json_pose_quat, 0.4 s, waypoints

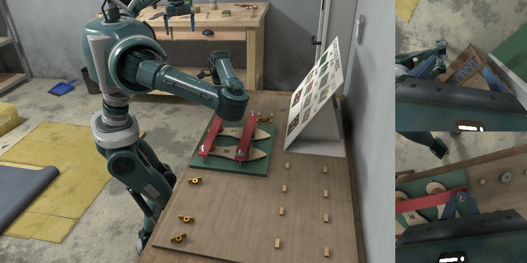R 346 -152 88, -1 2 -100, 60 80 1, 24. L 347 322 286, 0 1 -100, 99 -12 -1, 110. Base. Camera -94 -1243 730, 25 81 -53, 94 -34 -8
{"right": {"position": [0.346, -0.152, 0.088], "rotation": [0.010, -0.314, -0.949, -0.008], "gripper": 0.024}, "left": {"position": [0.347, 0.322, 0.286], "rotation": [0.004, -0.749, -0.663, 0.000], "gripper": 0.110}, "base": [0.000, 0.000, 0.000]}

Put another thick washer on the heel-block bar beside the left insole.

{"right": {"position": [0.346, -0.152, 0.082], "rotation": [0.009, -0.315, -0.949, -0.008], "gripper": 0.014}, "left": {"position": [0.346, 0.322, 0.286]}}
